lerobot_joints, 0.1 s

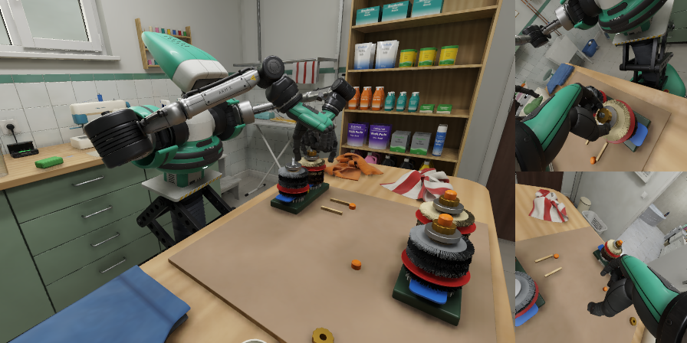R joints 114 48 -81 97 84 -76 38, 569 -132 229, -2 8 -100, 97 26 0, 41, tips 15 8 125, 15 85 126, 7 43 74, -10 41 66, -21 39 60. L joints 114 38 -92 78 137 -97 -84, 484 121 171, 0 0 -100, 63 77 0, 19, tips 13 -24 125, 14 -72 126, 6 -45 63, -10 -41 56, -22 -41 52. Torso joints 214. Base. Camera 734 -710 413, -46 82 -35, 88 48 -3
{"right_j1.pos": 114.2, "right_j2.pos": 47.7, "right_j3.pos": -80.6, "right_j4.pos": 97.3, "right_j5.pos": 84.3, "right_j6.pos": -76.4, "right_j7.pos": 38.2, "right_grip.pos": 43, "right_thumb_x.pos": 15.3, "right_thumb_y.pos": 7.8, "right_thumb_z.pos": 124.6, "right_index_x.pos": 14.6, "right_index_y.pos": 84.8, "right_index_z.pos": 125.6, "right_middle_x.pos": 6.6, "right_middle_y.pos": 43.4, "right_middle_z.pos": 73.7, "right_ring_x.pos": -9.7, "right_ring_y.pos": 40.5, "right_ring_z.pos": 65.6, "right_little_x.pos": -21.4, "right_little_y.pos": 39.3, "right_little_z.pos": 59.6, "left_j1.pos": 113.6, "left_j2.pos": 38.2, "left_j3.pos": -91.9, "left_j4.pos": 78.0, "left_j5.pos": 136.6, "left_j6.pos": -96.6, "left_j7.pos": -83.6, "left_grip.pos": 20, "left_thumb_x.pos": 13.3, "left_thumb_y.pos": -23.9, "left_thumb_z.pos": 124.6, "left_index_x.pos": 14.3, "left_index_y.pos": -72.1, "left_index_z.pos": 125.5, "left_middle_x.pos": 6.4, "left_middle_y.pos": -44.6, "left_middle_z.pos": 63.4, "left_ring_x.pos": -10.2, "left_ring_y.pos": -41.4, "left_ring_z.pos": 56.2, "left_little_x.pos": -22.4, "left_little_y.pos": -40.9, "left_little_z.pos": 51.6, "t1.pos": 214.0, "forward.pos": 0.0, "left.pos": 0.0, "turn_left.pos": 0.0}

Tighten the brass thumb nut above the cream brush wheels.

{"right_j1.pos": 113.8, "right_j2.pos": 47.8, "right_j3.pos": -80.8, "right_j4.pos": 97.4, "right_j5.pos": 84.2, "right_j6.pos": -76.1, "right_j7.pos": 38.3, "right_grip.pos": 43, "right_thumb_x.pos": 15.3, "right_thumb_y.pos": 7.6, "right_thumb_z.pos": 124.6, "right_index_x.pos": 14.6, "right_index_y.pos": 84.3, "right_index_z.pos": 125.6, "right_middle_x.pos": 6.6, "right_middle_y.pos": 43.4, "right_middle_z.pos": 73.8, "right_ring_x.pos": -9.7, "right_ring_y.pos": 40.7, "right_ring_z.pos": 65.6, "right_little_x.pos": -21.3, "right_little_y.pos": 38.8, "right_little_z.pos": 59.9, "left_j1.pos": 116.4, "left_j2.pos": 49.0, "left_j3.pos": -94.6, "left_j4.pos": 91.9, "left_j5.pos": 132.8, "left_j6.pos": -77.3, "left_j7.pos": -57.7, "left_grip.pos": 20, "left_thumb_x.pos": 13.6, "left_thumb_y.pos": -24.2, "left_thumb_z.pos": 124.5, "left_index_x.pos": 14.3, "left_index_y.pos": -72.1, "left_index_z.pos": 125.5, "left_middle_x.pos": 6.4, "left_middle_y.pos": -44.1, "left_middle_z.pos": 63.7, "left_ring_x.pos": -10.3, "left_ring_y.pos": -41.3, "left_ring_z.pos": 56.0, "left_little_x.pos": -21.9, "left_little_y.pos": -41.1, "left_little_z.pos": 52.0, "t1.pos": 216.5, "forward.pos": 0.0, "left.pos": -0.1, "turn_left.pos": 0.0}
